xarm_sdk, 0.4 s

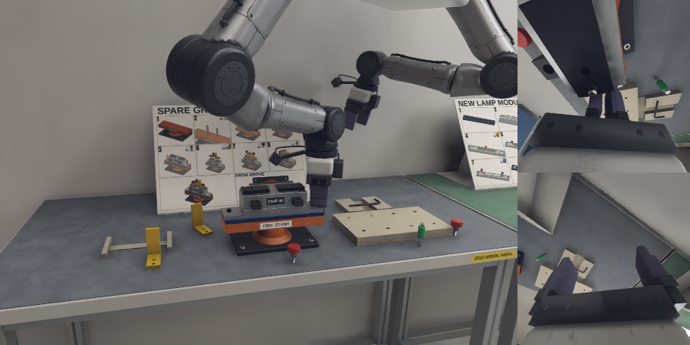R 189 -233 209, 23 0 -97, 0 -100 0, 94. L 116 137 89, 0 0 -100, 38 -92 0, 9. Base. Camera -242 880 392, 55 -78 -28, -82 -58 0
right.set_servo_cartesian([189.5, -233.0, 208.7, 179.8, -13.1, 0.0])
right.set_gripper_position(850)
left.set_servo_cartesian([116.2, 136.7, 88.7, 180.0, 0.0, 22.5])
left.set_gripper_position(79)
base.move(0.0, 0.0, 0.0)

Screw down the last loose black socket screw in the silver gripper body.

right.set_servo_cartesian([188.6, -233.2, 208.8, 179.8, -13.0, 0.0])
left.set_servo_cartesian([115.3, 148.8, 88.6, 180.1, 0.3, -31.7])
left.set_gripper_position(0)
